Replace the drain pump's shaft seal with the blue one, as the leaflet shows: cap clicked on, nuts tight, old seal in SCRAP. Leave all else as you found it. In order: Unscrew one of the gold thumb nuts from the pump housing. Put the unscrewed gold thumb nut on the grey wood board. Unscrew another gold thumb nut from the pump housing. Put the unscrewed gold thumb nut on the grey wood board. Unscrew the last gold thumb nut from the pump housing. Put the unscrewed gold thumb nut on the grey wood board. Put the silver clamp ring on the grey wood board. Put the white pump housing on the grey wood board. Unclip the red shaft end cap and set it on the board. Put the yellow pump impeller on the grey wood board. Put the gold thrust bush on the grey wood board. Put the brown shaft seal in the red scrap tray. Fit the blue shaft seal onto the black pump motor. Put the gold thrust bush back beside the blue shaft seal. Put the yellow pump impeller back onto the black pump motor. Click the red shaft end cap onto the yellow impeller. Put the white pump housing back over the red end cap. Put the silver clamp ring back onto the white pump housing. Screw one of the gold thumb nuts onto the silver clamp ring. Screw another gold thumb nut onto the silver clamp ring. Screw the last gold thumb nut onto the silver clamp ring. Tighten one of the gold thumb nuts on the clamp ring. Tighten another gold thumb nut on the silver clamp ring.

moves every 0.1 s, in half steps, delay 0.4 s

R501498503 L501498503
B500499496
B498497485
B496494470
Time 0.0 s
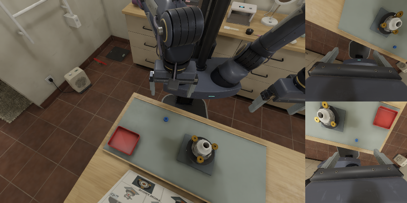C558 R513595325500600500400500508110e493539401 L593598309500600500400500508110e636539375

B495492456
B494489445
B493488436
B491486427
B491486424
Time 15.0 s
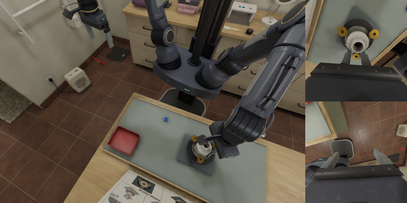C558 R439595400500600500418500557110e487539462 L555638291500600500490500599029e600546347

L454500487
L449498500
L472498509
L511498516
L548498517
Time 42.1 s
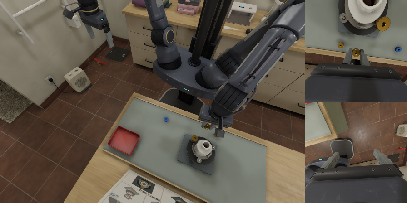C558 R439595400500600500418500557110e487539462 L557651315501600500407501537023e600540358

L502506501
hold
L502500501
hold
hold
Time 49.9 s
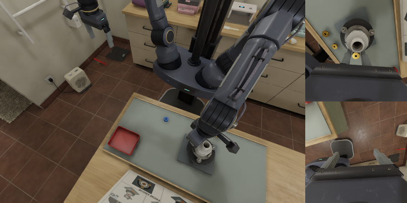C558 R439595400500600500418500557110e487539462 L539638298501600501420501441030e582544353

L538500462
L523500460
L499500481
L475498515
L465498540
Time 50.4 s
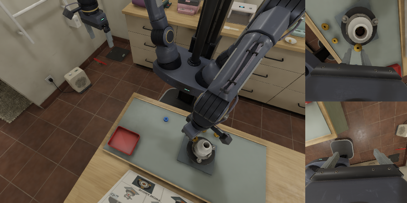C558 R439595400500600500418500557110e487539462 L539637300500600500419500441030e583543354

L480498542
L503498523
L528498488
L537500461
L523500460
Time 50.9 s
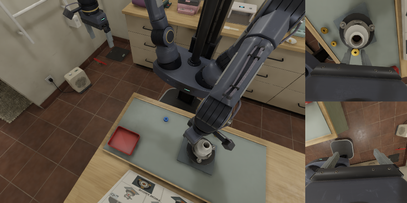C558 R439595400500600500418500557110e487539462 L537638301501600501419501441029e582543355

L499500481
L474498517
L465498540
L479498539
L503498523499500502500
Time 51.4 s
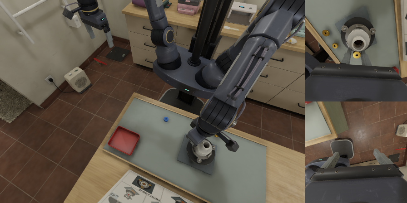C558 R439595400500600500418500557110e487539462 L541638296500600501419501441029e582544352

L530498488
L538498462
L523500460
L499500481
L475498515
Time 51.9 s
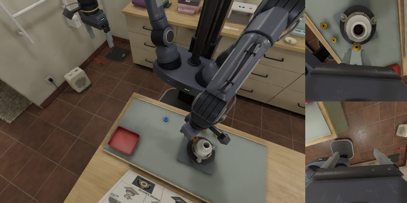C558 R439595400500600500418500557110e487539462 L538638303500600500419500441029e583543355

L465498540
L480498542
L505498524
L530498488
L538498460
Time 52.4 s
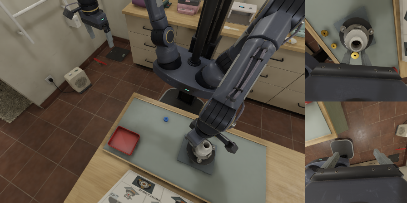C558 R439595400500600500418500557110e487539462 L538638299500600501420501441030e582543354

L523500458
L499500481
L474498517
L466498543
L478498541
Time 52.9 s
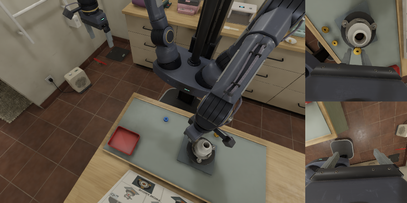C558 R439595400500600500418500557110e487539462 L541638297500600500419500441029e583544353

L506498522
L530498488
L538500462
L523500460
L499500481
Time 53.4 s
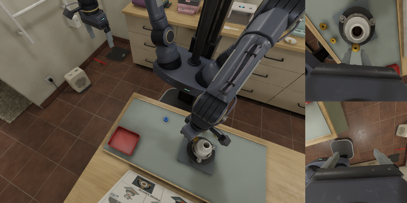C558 R439595400500600500418500557110e487539462 L536638303500600500419500441029e583542355

L473498514
L467498541
L478498541
L506500522
L530498488
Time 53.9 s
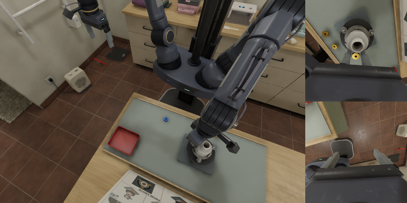C558 R439595400500600500418500557110e487539462 L540638297500600501419501441030e582544353

L537498461
L523500460
L499500481
L473498514
L463498539
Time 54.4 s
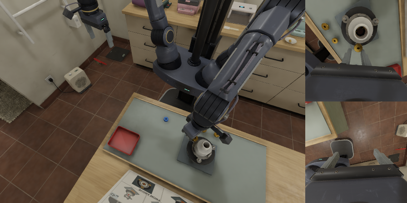C558 R439595400500600500418500557110e487539462 L539637300500600500419500441030e583543354

L473498535
hold
hold
L502498501
L502498504
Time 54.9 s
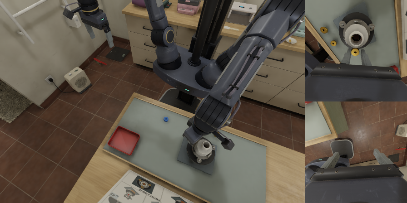C558 R439595400500600500418500557110e487539462 L536637301500600500419500441029e581543354

L509498508
L518500508
L531500486
L537498461
L521498461
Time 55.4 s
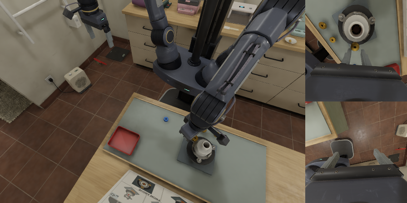C558 R439595400500600500418500557110e487539462 L536638302500600500419500441029e582543355

L497500482
L474500517
L467498541
L482498538
L507500520
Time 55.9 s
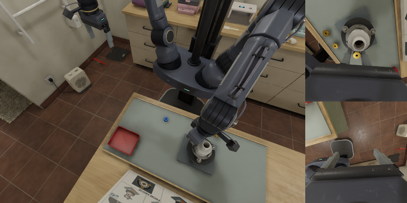C558 R439595400500600500418500557110e487539462 L541637296500600500419500441029e582544352

L530500488
L537498464500502500500
L520498474500514500500
L498500496500526500500
L490500506500522500500
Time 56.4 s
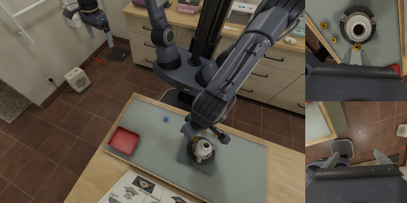C558 R439595400500600500418500557110e487539462 L538638303500600500419500441029e583543355

L495500504
hold
L502498501500500500486
hold
hold
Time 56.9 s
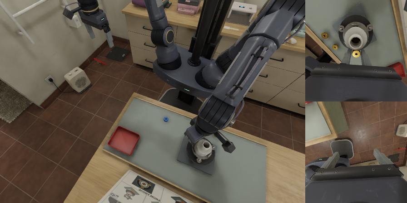C558 R439595400500600500418500557110e487539462 L539638298500600500412500452029e583543353

hold
hold
hold
hold
hold
L502498501500468500500
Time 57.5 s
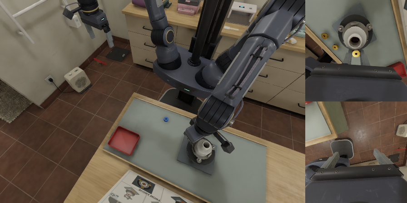C558 R439595400500600500418500557110e487539462 L539638298500600500412500452023e583543353

L502496501500434500500
L501496503500422500500
L501496503498426499500
L502496501500452500500
L502498501500484500500
hold
L502498501500500500504
